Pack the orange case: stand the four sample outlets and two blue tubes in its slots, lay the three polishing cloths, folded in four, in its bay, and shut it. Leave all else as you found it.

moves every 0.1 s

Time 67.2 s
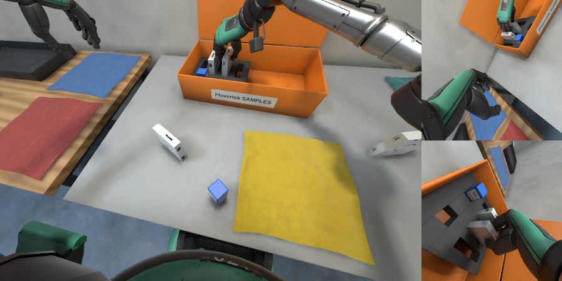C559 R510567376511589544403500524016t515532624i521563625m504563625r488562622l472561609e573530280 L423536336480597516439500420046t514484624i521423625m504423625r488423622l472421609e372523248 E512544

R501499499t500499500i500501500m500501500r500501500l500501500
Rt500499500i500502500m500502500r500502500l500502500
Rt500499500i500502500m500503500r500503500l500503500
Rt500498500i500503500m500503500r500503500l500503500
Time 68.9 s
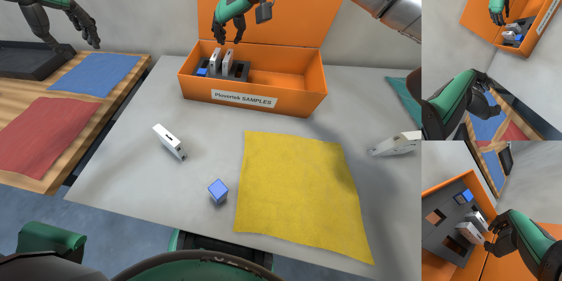C559 R511553375511589544403501524027t515526624i521568625m504568625r488569622l472570609e572524281 L423536336480597516439500420046t514484624i521423625m504423625r488423622l472421609e372523248 E512544

hold
hold
R503496498t500498500i500502500m500502500r500501500l500502500
R506492494t500497500i500503500m500503500r500503500l500503500
R511487489t500496500i500504500m500504500r500504500l500504500
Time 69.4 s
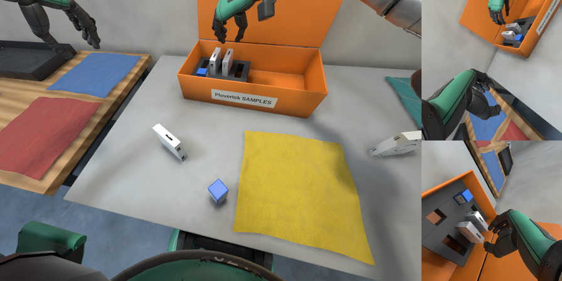C559 R512552374512589544403500524030t515524624i521569625m504570625r488570622l472572609e573524280 L423536336480597516439500420046t514484624i521423625m504423625r488423622l472421609e372523248 E512544

R514486484e523492491
R521487479499505501500i500502500
R526490476498509502500t500498500m500501500r500501499l500501500
R530494473498512502500
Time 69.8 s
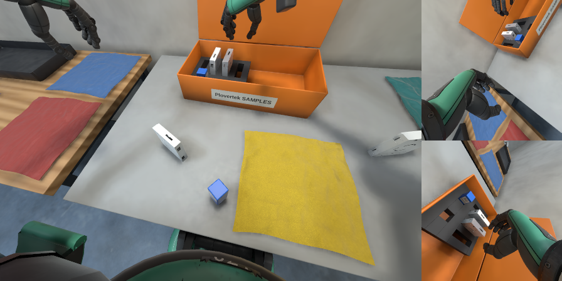C559 R518547368513589544404500528036t515522624i521572625m504572625r488573622l472575609e585521275 L423536336480597516439500420046t514484624i521423625m504423625r488423622l472421609e372523248 E512544

R531498473498513502500i500501500m500501500l500501500
R532501472498513502500r500501500
R532501473498513501500l500501500e532495474
R533500473498513501500e530495473
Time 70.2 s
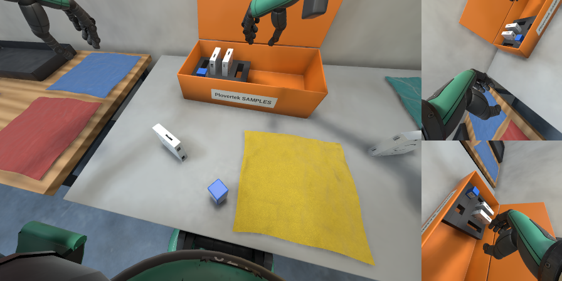C559 R532547355518591539412498547038t515520624i521573625m504573625r488574621l472576609e599521265 L423536336480597516439500420046t514484624i521423625m504423625r488423622l472421609e372523248 E512544

R532499473498514502500t500499500i500501500m500501500r500501500
R533501472497514502500
R532499473498513502500l500501500
R532499473498513501500
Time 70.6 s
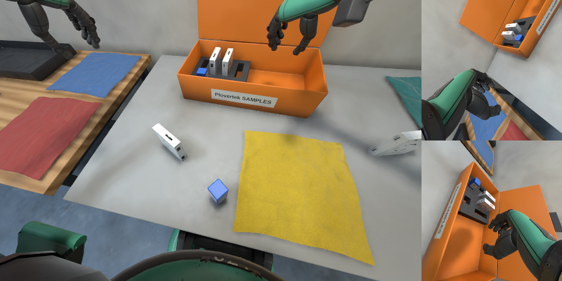C559 R546547344522592533422496563040t515520624i521574626m504574625r488575621l472576609e610520253 L423536336480597516439500420046t514484624i521423625m504423625r488423622l472421609e372523248 E512544

R532500473498513501500t500499500m500501500r500501500
R532500473498513501500
R533500473498513502500i500501500l500501500
R533500473498513502500e515500467
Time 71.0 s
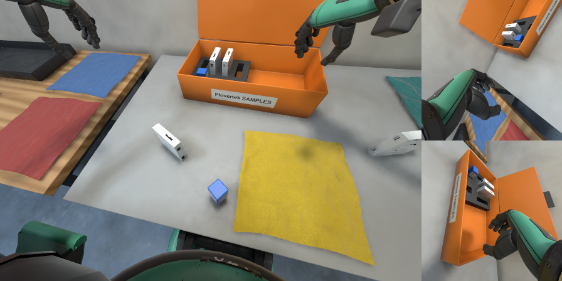C559 R559547333525593527435496576041t515519624i521574626m504575625r488575621l472577610e618521241 L423536336480597516439500420046t514484624i521423625m504423625r488423622l472421609e372523248 E512544

R533500473498513502500t500499501m500501500r500501500e513498466
R532500473498513501500
R532500473498513501500t500499500i500501500l500501500
R532500473498513502500
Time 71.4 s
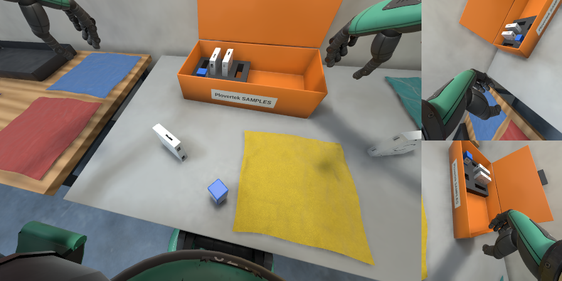C559 R572547322527594520450496586043t515518625i521575626m504576625r488576621l472578610e623522227 L423536336480597516439500420046t514484624i521423625m504423625r488423622l472421609e372523248 E512544

R533500473498514502500r500501500
R533500473497514502500
R533500473498513501500t500499500i500501500m500501500l501501500
R532500473498513501500
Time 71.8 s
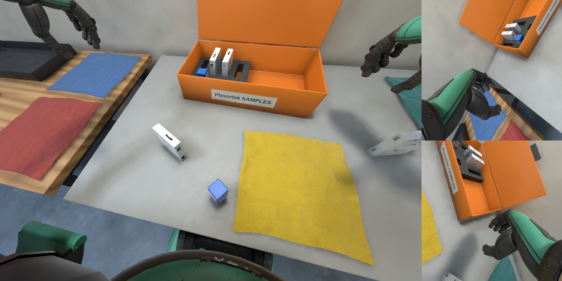C559 R584547312527595513465497594043t515518624i521576626m504576625r488577621l472578610e625524213 L423536336480597516439500420046t514484624i521423625m504423625r488423622l472421609e372523248 E512544

R532500473498513501500r500501500
R532500473498513502500
R532503474498513502500
R530509477498511502500
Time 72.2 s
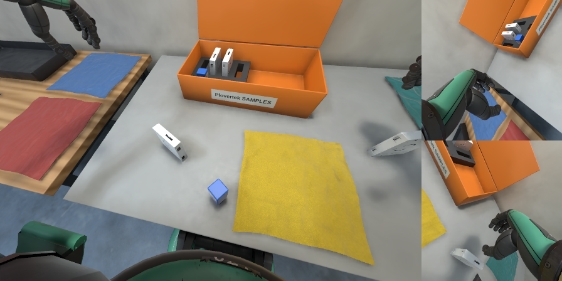C559 R597548301526596506483498599045t515517624i521577626m504577625r488578621l473579610e624526199 L423536336480597516439500420046t514484624i521423625m504423625r488423622l472421609e372523248 E512544

R527515480498508501500
R521520485499504500500
R516521489
R510518494e497506487
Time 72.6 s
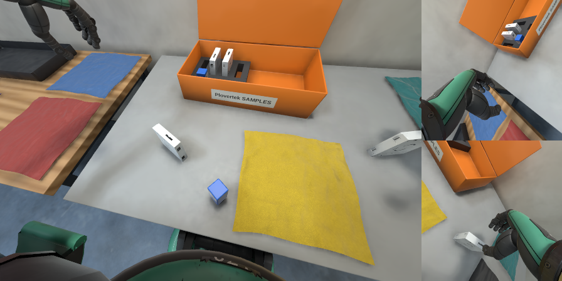C559 R608555293526597502493500600045t515517624i521577626m504577625r488578621l473579610e622527188 L423536336480597516439500420046t514484624i521423625m504423625r488423622l472421609e372523248 E512544

R507513496
R503507498
hold
hold
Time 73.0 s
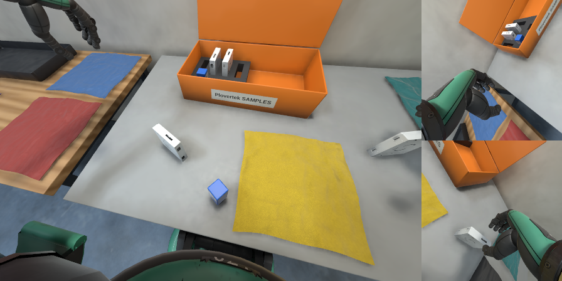C559 R610559292526597502492500600045t515517624i521577626m504577625r488578621l473579610e621529186 L423536336480597516439500420046t514484624i521423625m504423625r488423622l472421609e372523248 E512544

hold
R501502499
R502504497500498500500
R503509495500497500500
R503512494500497500500
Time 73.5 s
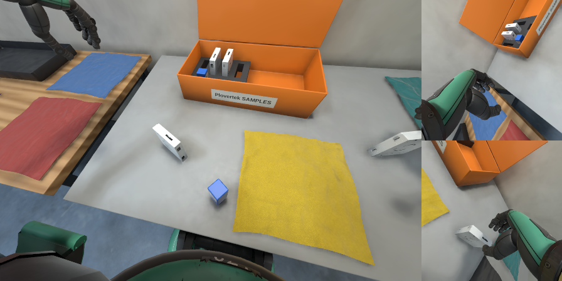C559 R610561291526597503490500600045t515517624i521577626m504577625r488578621l473579610e620529184 L423536336480597516439500420046t514484624i521423625m504423625r488423622l472421609e372523248 E512544

R502514496500498500500
R501514498
R500515499
R500515500
